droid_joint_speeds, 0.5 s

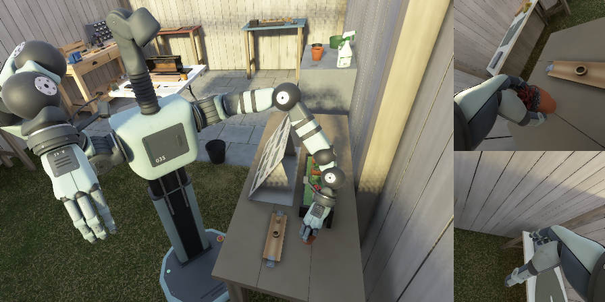R joints 162 26 53 79 77 -34 -43, 498 -210 1395, 0 0 -100, 100 0 0, 81, tips 13 -10 103, 18 89 104, 3 90 105, -11 90 102. L joints 114 34 9 77 -20 -40 -88, 538 276 954, -1 0 -100, -28 96 0, 48, tips 13 -9 105, 20 -70 105, 5 -69 105, -8 -34 51. Torso joints 824. Base. Camera 857 -151 1693, -71 37 -60, 53 84 -12

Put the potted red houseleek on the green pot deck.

[0.00, 0.00, 0.00, 0.00, 0.00, 0.00, 0.00, 0.00, 0.000, 0.000, 0.000, 0.000, 0.000, 0.000, 0.000, 0.000, 0.000, 0.000, 0.000, 0.000, 0.63, 0.08, -0.18, 0.21, 0.14, -0.35, -0.01, 0.59, 0.000, 0.000, 0.000, 0.000, 0.000, 0.000, 0.000, 0.000, 0.000, 0.000, -0.002, -0.006, 0.000, 0.000, 0.000, 0.000]
